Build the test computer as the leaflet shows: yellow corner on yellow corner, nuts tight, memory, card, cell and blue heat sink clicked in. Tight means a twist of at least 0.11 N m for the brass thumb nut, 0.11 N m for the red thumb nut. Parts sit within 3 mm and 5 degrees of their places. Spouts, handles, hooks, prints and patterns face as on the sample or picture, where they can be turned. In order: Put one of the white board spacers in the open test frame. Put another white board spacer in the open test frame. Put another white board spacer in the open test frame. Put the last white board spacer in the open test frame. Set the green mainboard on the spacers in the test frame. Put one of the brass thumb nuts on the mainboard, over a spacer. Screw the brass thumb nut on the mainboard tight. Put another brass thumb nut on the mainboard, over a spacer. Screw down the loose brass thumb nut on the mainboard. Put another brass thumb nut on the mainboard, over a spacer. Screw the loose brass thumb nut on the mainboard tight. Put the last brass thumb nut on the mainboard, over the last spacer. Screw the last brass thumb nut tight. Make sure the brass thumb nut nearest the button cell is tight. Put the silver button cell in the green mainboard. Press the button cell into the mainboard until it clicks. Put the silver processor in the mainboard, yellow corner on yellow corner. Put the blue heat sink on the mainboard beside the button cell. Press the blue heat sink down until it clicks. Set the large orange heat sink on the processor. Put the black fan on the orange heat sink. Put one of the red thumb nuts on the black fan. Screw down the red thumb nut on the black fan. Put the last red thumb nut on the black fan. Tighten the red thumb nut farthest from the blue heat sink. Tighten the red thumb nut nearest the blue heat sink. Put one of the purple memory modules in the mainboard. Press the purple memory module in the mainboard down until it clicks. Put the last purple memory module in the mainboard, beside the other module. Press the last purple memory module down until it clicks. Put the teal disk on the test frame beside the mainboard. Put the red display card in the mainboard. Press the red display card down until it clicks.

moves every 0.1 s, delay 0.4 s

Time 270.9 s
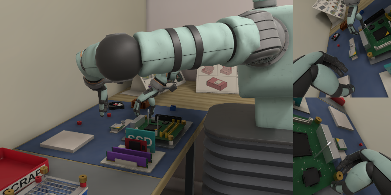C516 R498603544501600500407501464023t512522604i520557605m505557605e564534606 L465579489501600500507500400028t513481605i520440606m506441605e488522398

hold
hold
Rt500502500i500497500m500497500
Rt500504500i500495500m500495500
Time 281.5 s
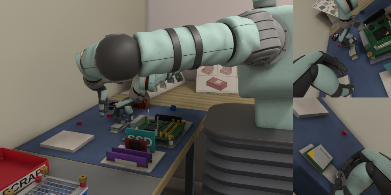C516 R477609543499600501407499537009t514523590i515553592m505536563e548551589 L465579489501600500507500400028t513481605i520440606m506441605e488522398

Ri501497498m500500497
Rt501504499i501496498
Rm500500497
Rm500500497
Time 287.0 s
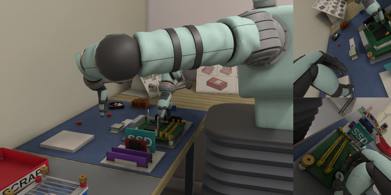C516 R517604531504600501457503410014t515521591i514557592m505536558e565533607 L465579489501600500507500400028t513481605i520440606m506441605e488522398

hold
R500499500499500501500t501505500i501495500
hold
Ri501495500
R501499500500500501500i500495500
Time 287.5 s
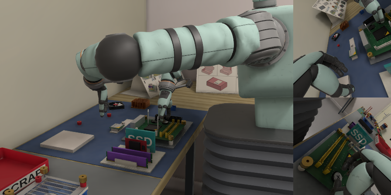C516 R517603531504600501457503410014t514521591i514558592m505536562e565533607 L465579489501600500507500400028t513481605i520440606m506441605e488522398

R501499500499500502500i501495500
R500499499t500501500i501495500
Rt500502500i501495500
R501499500500500501500t499503500i500495500
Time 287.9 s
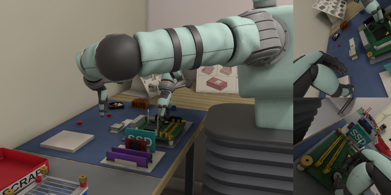C516 R517603531503600501457502410007t515525591i515553592m505536562e565533607 L465579489501600500507500400028t513481605i520440606m506441605e488522398

R501501500t499503500i500495500
R501503499t499504500i500496500
R501504499t500504500i500497499
R501504500t500504500
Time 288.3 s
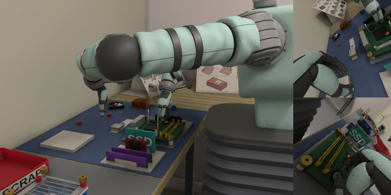C516 R517604531501600500457500410003t515527591i516547592m505536562e566534607 L465579489501600500507500400028t513481605i520440606m506441605e488522398

R501506500t500504500
R501507500t500504500
R501509500
R501511500
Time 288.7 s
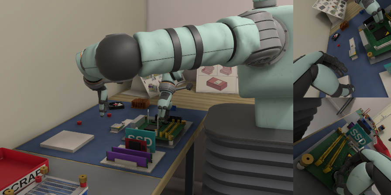C516 R517605531501600499457500410000t514531590i516543591m505536562e566535607 L465579489500600500507500400028t513481605i520440606m506441605e488522398

R501512501
R501514501
hold
R501514501t501502502
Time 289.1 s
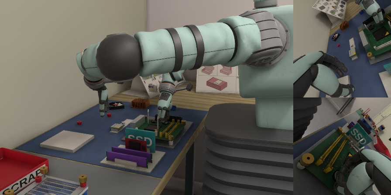C516 R517605531500600499457499410000t514533589i516543590m505536562e566535607 L465579489500600500507500400028t513481605i520440606m506441605e488522398

Rt501498501i499502502
Rt502501500i500500501m500500499
R501512501t502503500i500499501m500500498
R502503501t501498503i499504504
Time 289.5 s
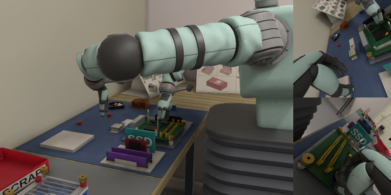C516 R517606531500600499457499410000t513532588i516542589m505536562e566535607 L465579489500600500507500400028t513481605i520440606m506441605e488523399

R502494502t500490505i497515505m500500501
R501487501t500484503i497521503
R500480500t499484501i497519501
R494472499
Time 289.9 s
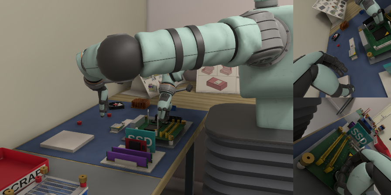C516 R517606531501600500457500410000t514532587i517542588m505536560e566535607 L465580489501600500507500400028t513481605i520440606m506441605e488523399

R484467498
R469470499499499500500i500501500
R457477499
R450486499
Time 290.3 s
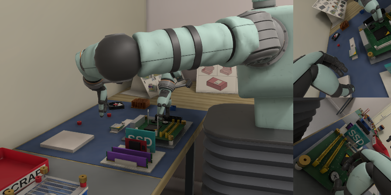C516 R515598531501600500457500410021t514516590i513563591m505536562e565530608 L465579489500600500507500400028t513481605i520440606m506441605e488522398

R448495499500499501500
R449504498
R452511498e470515474
R461521499500500501500e476519475
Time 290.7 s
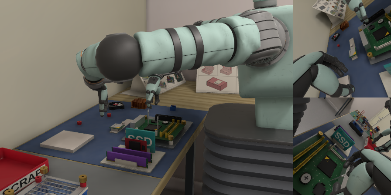C516 R500588531501600499458499409023t513514590i513565591m505536562e555526603 L465579489500600500507500400028t513481605i520440606m506441605e488522398

R473528499e484523478
R486526500500500502500e491520484
R495520500
R500511501
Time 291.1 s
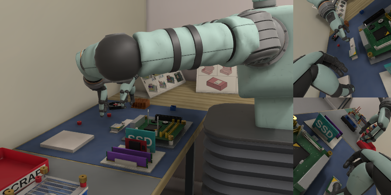C516 R478591530501600498459499409023t513514590i513564591m505536562e542532592 L465579489500600500507500400028t513481605i520440606m506441605e488522398

R502503500
hold
R501499500
R501500500
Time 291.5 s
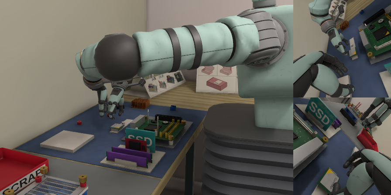C516 R472602530500600498460498409023t513514590i513564591m505536562e540538588 L465579489500600500507500400028t513481605i520440606m506441605e488522398

R501505500
R502510500
R502511499
R502510499
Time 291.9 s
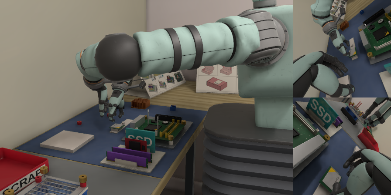C516 R472602530499600498460498409023t513514590i513564591m505536562e540539588 L465579489501600500507500400028t513481605i520440606m506441605e488522398

R501507500
R501505500
hold
hold
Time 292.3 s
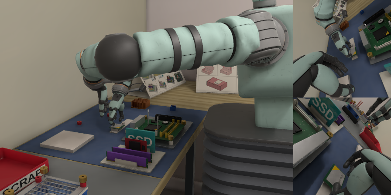C516 R472607530500600498459498409023t513514590i513564591m505536562e540542587 L465579489501600500507500400028t513481605i520440606m506441605e488522398

Rt500502500
R501500500t501504500
hold
Rt500501500i500497499
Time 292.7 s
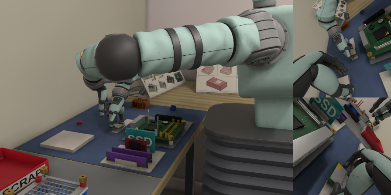C516 R472609530499600498460498409024t513514590i513565591m505536562e540543586 L465579489500600500507500400028t513481605i520440606m506441605e488522398

Rt500502500i501495499m500500498
Rm500500497
hold
Rt500503500m500500498
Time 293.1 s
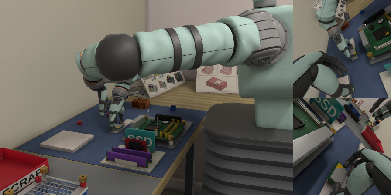C516 R472609530499600498460498409023t513515590i513565591m505536562e540543586 L465579489501600500507500400028t513481605i520440606m506441605e488522398

Rm500500498
hold
hold
R502499500
R502498500
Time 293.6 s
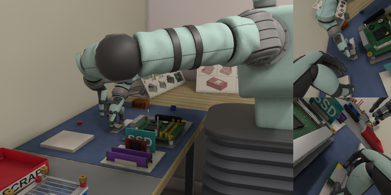C516 R472609530499600498460498409023t513515590i514564591m505536558e540543586 L465579489501600500507500400028t513481605i520440606m506441605e488522398

R501497500
R501490500
R502482500
R504472499t500505499i500495499m500501499
R507463498500499499500
R518459494t501506499i501493499m500500498
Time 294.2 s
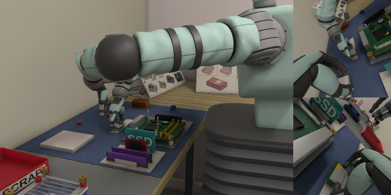C516 R472607530499600498459498409023t513515590i514564591m505536558e540542587 L465579489501600500507500400028t513481605i520440606m506441605e488522398

R529461490499499499500e509473517
R539473486499499498500t501508498i501492497m500500498e512478516
R547488484e514487514
R549503483499499498500e514498511
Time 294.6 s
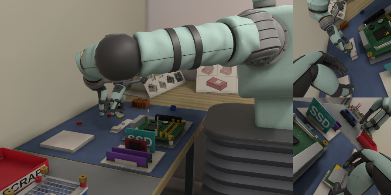C516 R476593529500600498460498408023t513515590i513564592m505537557e542533592 L465579489501600500507500400028t513481605i520440606m506441605e488522398

R545516484498499497500t500509498i501492497m500501498e511507507
R534526488
R521531493
R511527496
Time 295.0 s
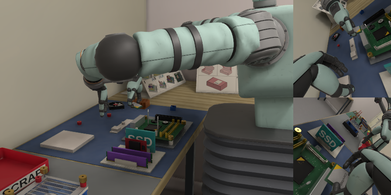C516 R495587522501600497461498408023t514515591i513564591m505537555e548526599 L465579489501600500507500400028t513481605i520440606m506441605e488522398

R505520498
R502510499
hold
hold
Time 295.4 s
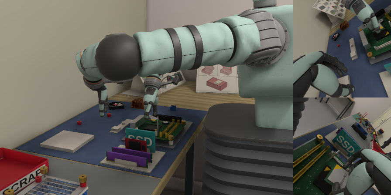C516 R505600519504600496461498408023t514515591i513564591m505538553e551533599 L465579489501600500507500400028t513481605i520440606m506441605e488522398

hold
R501500499503498498500
R501501499506497497500
R500502499
R500502499
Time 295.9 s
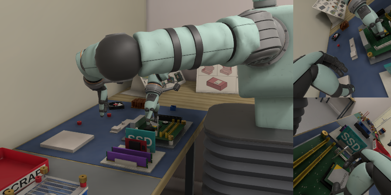C516 R505603519504600497462499408023t514515591i513564591m505538553e551535599 L465579489500600500507500400028t513481605i520440606m506441605e488522398

R502501499
R502501500
R501501500
R501501500
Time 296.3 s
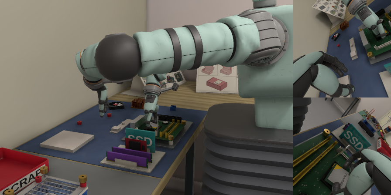C516 R505604519507600501464504407023t514515591i513564591m505538553e548535597 L465579489501600500507500400028t513481605i520440606m506441605e488522398

hold
hold
hold
R501498500
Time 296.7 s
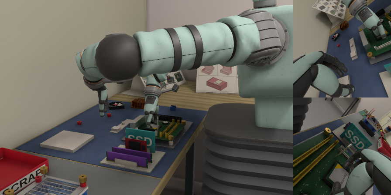C516 R505605519507600501464503407022t514516591i514561591m505538553e548535597 L465579489500600500507500400028t513481605i520440606m506441605e488522398

R501499500
R501500500
R501500500
hold
hold
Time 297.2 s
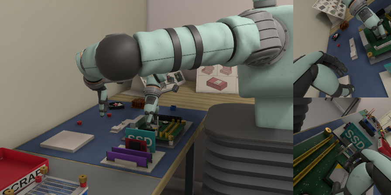C516 R505605519507600501464504407021t514516591i514562591m505538553e548535597 L465579489501600500507500400028t513481605i520440606m506441605e488522398

Rt500504499i500496499
Rt500500501i500499500
Rt500499500i500501500
Rt500498500i500502500
Rt500497500i500503500
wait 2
Ri499502501
Ri499502501
Ri499503501
